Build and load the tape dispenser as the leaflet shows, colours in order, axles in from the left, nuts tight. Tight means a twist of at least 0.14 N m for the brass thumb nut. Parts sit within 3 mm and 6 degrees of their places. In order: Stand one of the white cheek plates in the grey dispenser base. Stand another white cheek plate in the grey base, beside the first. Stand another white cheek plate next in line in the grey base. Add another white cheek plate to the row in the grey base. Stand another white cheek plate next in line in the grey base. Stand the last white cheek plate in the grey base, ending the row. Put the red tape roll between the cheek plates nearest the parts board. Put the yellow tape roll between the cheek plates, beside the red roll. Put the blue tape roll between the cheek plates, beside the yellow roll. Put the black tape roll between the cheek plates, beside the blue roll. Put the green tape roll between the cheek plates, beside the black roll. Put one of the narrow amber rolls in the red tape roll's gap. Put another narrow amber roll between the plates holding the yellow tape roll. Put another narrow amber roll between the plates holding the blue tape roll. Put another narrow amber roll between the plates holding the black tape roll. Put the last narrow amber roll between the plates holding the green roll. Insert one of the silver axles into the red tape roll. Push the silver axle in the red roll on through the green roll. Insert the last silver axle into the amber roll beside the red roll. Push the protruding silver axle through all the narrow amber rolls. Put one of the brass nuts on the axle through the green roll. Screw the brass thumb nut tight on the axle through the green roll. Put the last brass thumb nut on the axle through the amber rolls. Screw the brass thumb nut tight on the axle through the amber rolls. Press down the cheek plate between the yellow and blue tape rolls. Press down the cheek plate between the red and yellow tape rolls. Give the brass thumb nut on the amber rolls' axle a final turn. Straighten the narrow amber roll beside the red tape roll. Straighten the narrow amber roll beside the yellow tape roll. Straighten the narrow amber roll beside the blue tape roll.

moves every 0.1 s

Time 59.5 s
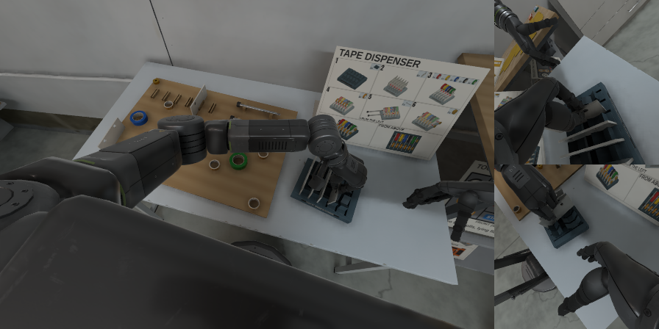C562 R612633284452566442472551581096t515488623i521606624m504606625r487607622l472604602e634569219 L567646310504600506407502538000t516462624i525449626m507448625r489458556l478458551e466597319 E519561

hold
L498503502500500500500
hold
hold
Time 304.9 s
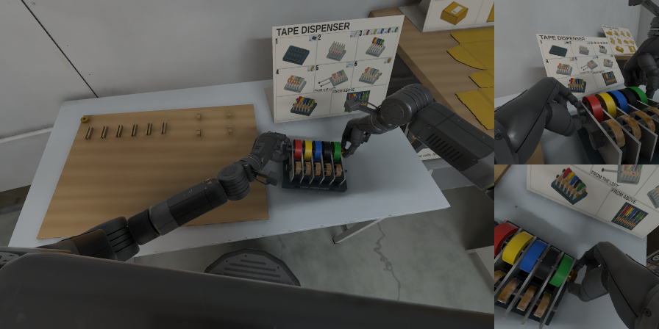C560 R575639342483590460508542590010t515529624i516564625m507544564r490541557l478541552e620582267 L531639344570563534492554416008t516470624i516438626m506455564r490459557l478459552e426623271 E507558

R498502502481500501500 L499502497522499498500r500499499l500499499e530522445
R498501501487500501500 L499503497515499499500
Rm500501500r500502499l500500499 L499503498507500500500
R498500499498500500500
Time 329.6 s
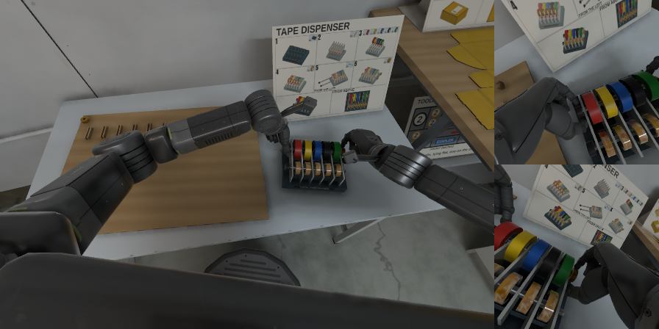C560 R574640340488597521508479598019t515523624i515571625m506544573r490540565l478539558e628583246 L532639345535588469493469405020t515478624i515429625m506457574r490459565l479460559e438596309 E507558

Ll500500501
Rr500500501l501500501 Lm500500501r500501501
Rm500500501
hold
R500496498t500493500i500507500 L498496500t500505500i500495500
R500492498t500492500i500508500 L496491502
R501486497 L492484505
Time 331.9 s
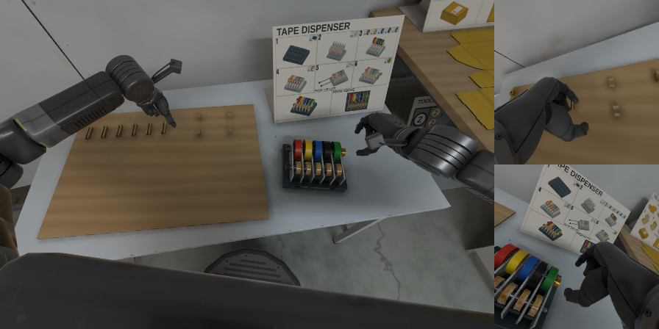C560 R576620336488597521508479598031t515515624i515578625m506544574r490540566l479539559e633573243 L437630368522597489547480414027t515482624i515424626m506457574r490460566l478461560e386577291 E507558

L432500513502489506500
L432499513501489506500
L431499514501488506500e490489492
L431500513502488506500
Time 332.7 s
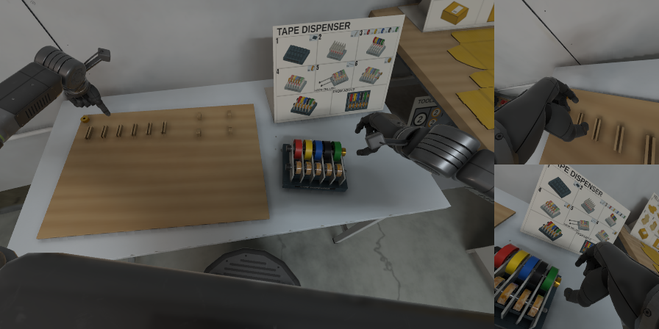C560 R576619336489597521508479598031t515515624i515579625m506544574r490540566l479539559e634573243 L379631380508600497575492434027t515482624i515424626m506457574r490460566l478461560e381572287 E507558

L434500513502489506500
L444506511502490506500e514500518
L460516509501493505500
L477522505501496503500
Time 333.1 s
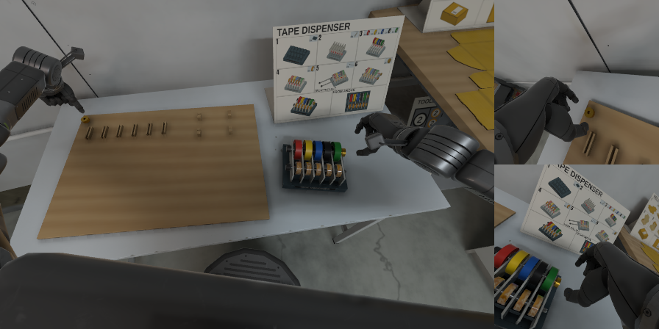C560 R577620337489597522508479597031t515515624i515579625m506544574r490540566l479539559e634573243 L356634385502600499583498445027t515482624i515424626m506457574r490460566l478461560e387572294 E507558

L492522502
L499514501
hold
hold
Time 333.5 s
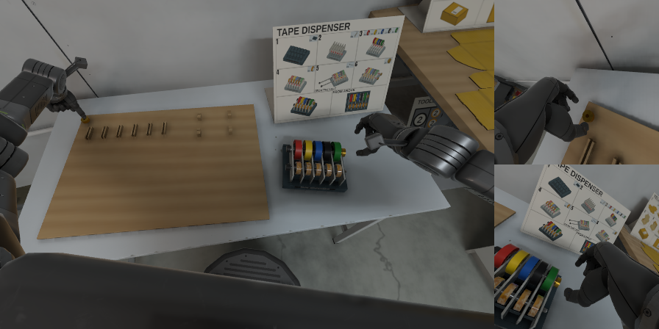C560 R576620336489597521508479598031t515515624i515578625m506544574r490540566l479539559e633573243 L353641385501600500584499446027t515482624i515424626m506457574r490460566l478461560e390575296 E507558

hold
hold
L501499499
R502499499 L503499499
hold
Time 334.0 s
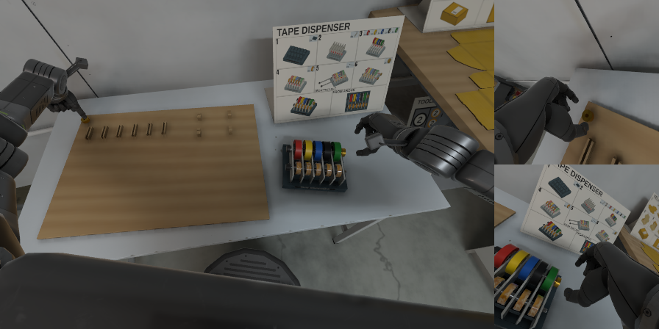C560 R577620336489597521508479598031t515515624i515578625m506544574r490540566l479539559e634573243 L353641385500600500584500446027t515482624i515424626m506457574r490460566l478461560e390575296 E507558

R502499499
hold
hold
L501507498500500501500t500497501i500503500
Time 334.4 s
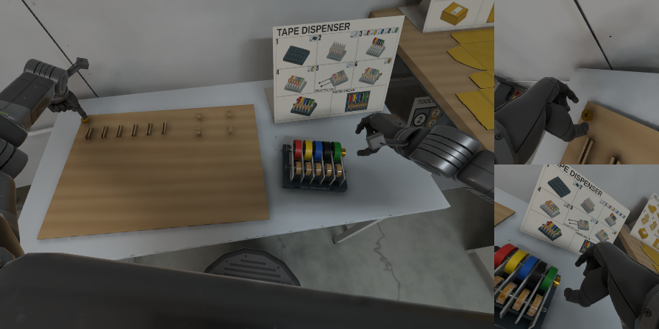C560 R577620336489597521508479598031t515515624i515578625m506544574r490540566l479539559e634572243 L354641385500600500584500446027t515482624i515424626m506457574r490460566l478461560e390575296 E507558

L502516497t500495501i500505500
L502519498t500495500i500505500
L501514499t500495500i500505500
L501508499t500495500i500505500
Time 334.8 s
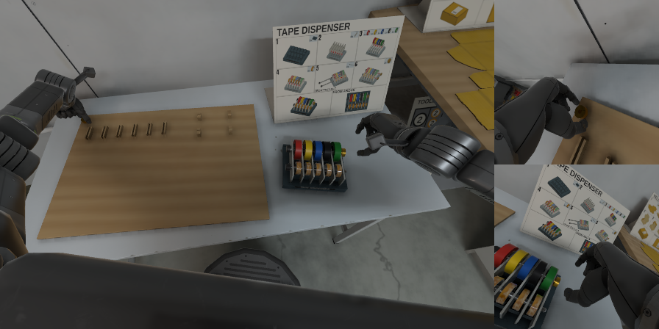C560 R577620336489597521508479598031t515515624i515578625m506544574r490540566l479539559e634572243 L354648385500600500584500446018t516477625i515430626m506457574r490460566l478461560e393578297 E507558

L501504499i500505500
Lt500495500i500505500
Lt500495500i500506500
Lt499497500i499501500
Lt500495498i501506498m500500499
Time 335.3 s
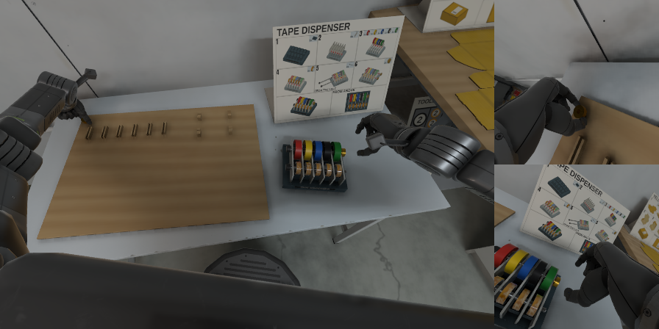C560 R577620336489597521508479598031t515515624i515578625m506544574r490540566l479539559e634572243 L354649385500600500584500446012t515473625i515434626m507457574r490460566l478461560e393579297 E507558

Lt501489497i502511497m500500497r500500497l501500498
L500498499t501485495i502515495
L500491499m500500497r500500497l501500497
L501482499t502485496i502514496m500500497r500500497
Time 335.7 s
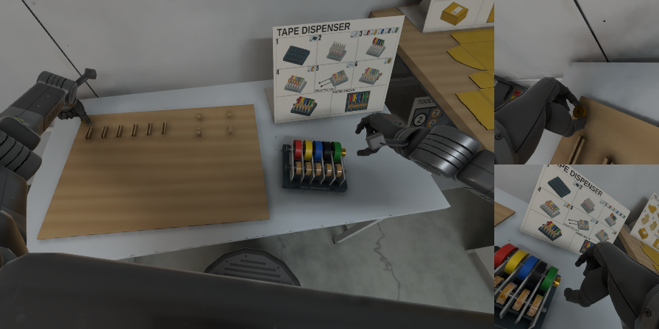C560 R577620336489597521508479598031t515515624i515578625m506544574r490540566l479539559e634572243 L354648385500600500584500446010t515471624i515436625m507457571r490460563l479461557e393578297 E507558

L504469499m500500497l501500498
L511463498499502499500m500500497r500500497l500500498
L530468495496505499500
L550478491493509498500m500500497r500499497l500500498e487490490
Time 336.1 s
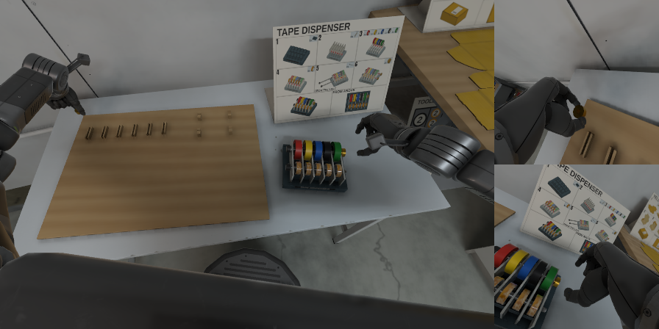C560 R577620336489597521508479598031t515515624i515578625m506544574r490540566l479539559e634572243 L360636384500600498582499443010t515471624i516435625m507457568r490460560l479461555e386574293 E507558

L566487489492512497500e492494494
R499499499501499500500 L572491487491513497500m500500497r500499497l500499498e498498499
R492498499502496496500 L575493487490513497500e505501505
R482497497503491491500 L575493487490513497500e510504511
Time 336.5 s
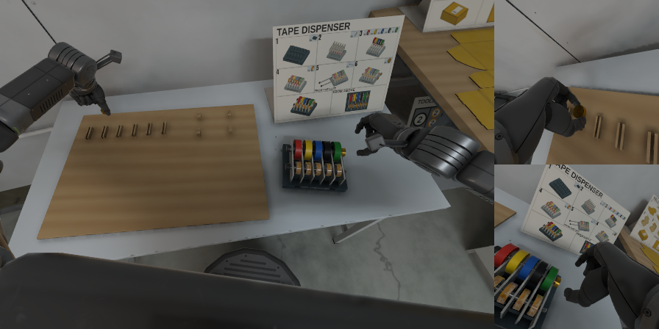C560 R576619336490597522505478597031t515515624i515578625m506544574r490540566l479539559e633573243 L388631378502599486571489431010t515471624i516436625m507456565r490459557l478460552e385572291 E507558

R466494496506485483500 L576493488490513497500t503486496m500499498r500499499l500499499e514504515
R454492494509480477500 L576493488490514497500e518504518
R447491493510477474500 L575493488490513496500e522505521
R446491494509476473500e477517540 L575493487490513496500e527506523
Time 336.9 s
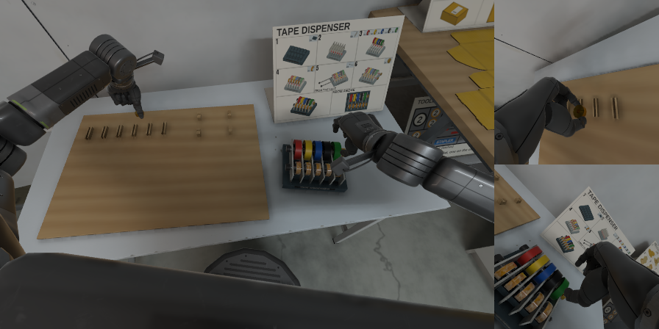C560 R559617335511594533472471592031t515515624i515579625m506544574r490540566l479539559e628580254 L418629373501596472556476421010t515471624i516435625m507456563r490458556l478459552e391574298 E507558

R440494497509476473500e468518548 L576494487489514497500e532506525
R436494501508477474500e459517553 L575493488490514497500e536504526
R429497504507478475500e448515558 L576493487490513497500
R427498508507479475500e441508558 L574492487491513497500
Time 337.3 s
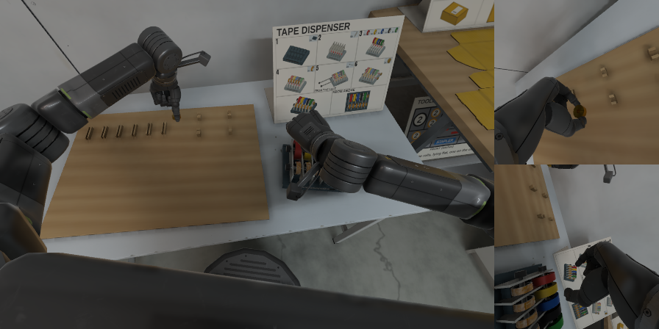C560 R534614336531581550435480573031t515515624i515578625m506544574r490540566l479539559e611587275 L450626367498591459539463416010t516471624i516435625m507455563r490458556l478459552e406576308 E507558

R425498508507478475500e435501554 L575493487490513497500
R426498508507478476500e435495546 L574493487490513497500
R430499509507479477500e437489538 L574492486491513497500
R438501510506482479500e443487530 L571492487492512497500
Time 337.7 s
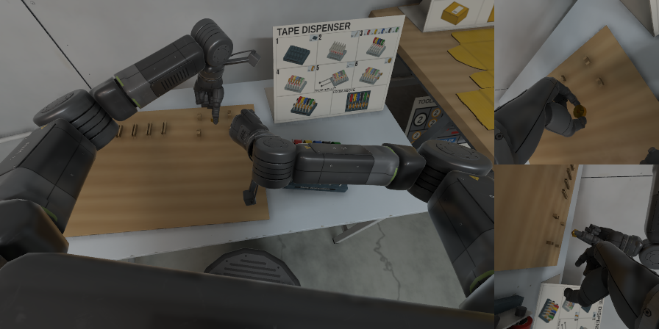C560 R503613341539561569412502548031t515515624i515579625m506544574r490540566l479539559e584585295 L481623361493585447521450416010t516471624i516435625m507455563r490458556l478459552e427577317 E507558

R462506515504487486500 L555494489493509498500
R485511519502492492500 L539496492495507499500
R501511517 L519497496
R505508512 L507498498500501499500
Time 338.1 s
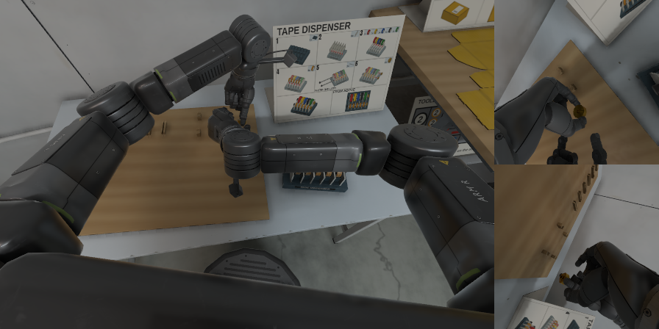C560 R493617348539553576408514537031t515515624i515579625m506544574r490540566l479539559e574582300 L498621357488580442512443419010t516471624i516435625m507455563r490458556l478459552e442575319 E507558

R504504506
hold
hold
hold
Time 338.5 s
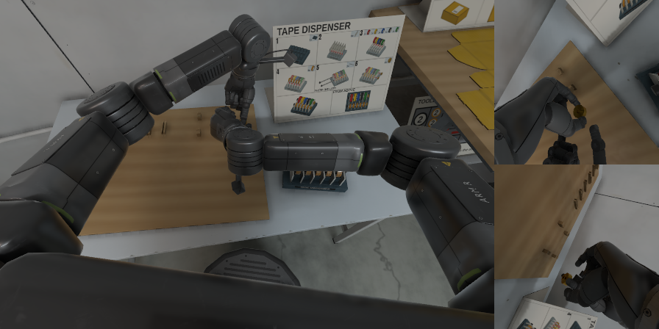C560 R494618350538553576408514537031t515515624i515579625m506544574r490540566l479539559e576583300 L498621357489581442511443419010t516471624i516435625m507455563r490458556l478459552e442575319 E507558

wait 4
L500499499
hold
hold
R504503506t500505500i500495500
R507507512500500501500
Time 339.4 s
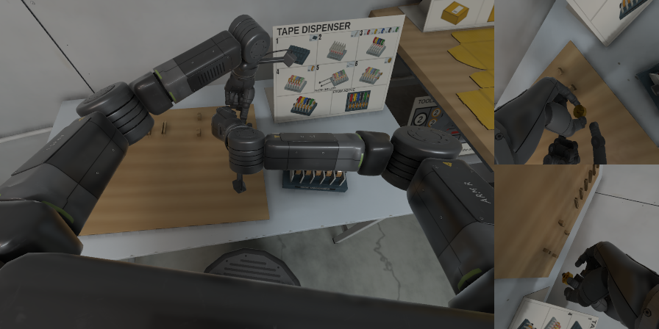C560 R495619352538553576408514537028t515517624i515576625m506544574r490540566l479539559e576583299 L498622357489581442511443418010t516471624i516435625m507455563r490458556l478459552e441576319 E507558

R508508512t500505500 L500499499
R506506509t500504500i500496500
R504503505i500496500
R501501502t500503500i500496500
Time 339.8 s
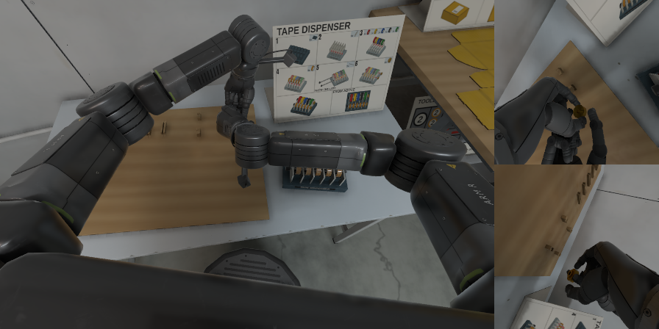C560 R497621355538553576408513537021t516522624i515572625m506544574r490540566l479539559e578583298 L497622357489581442511443419010t516471624i516435625m507455563r490458556l478459552e441576319 E507558

Rt500503500i500496500
Ri500496500
Rt499503500i499496500
Rt499503500i499496500
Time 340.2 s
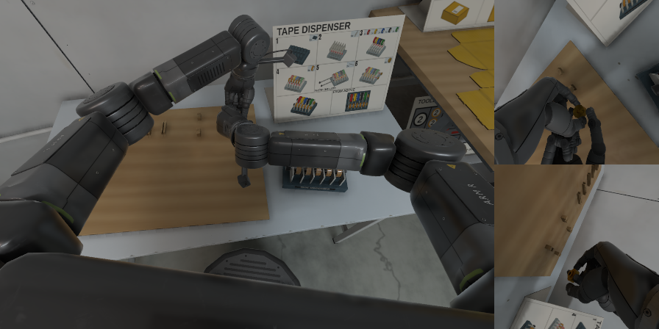C560 R497622356538553576408513537015t515525624i515567625m506544574r490540566l479539559e578583298 L497622357489581442511443419010t516471624i516435625m507455563r490458556l478459552e441576319 E507558

Rt500503500i500496500
Rt500503500i500495500
R501499499t500503500i500499500
Rt500503501
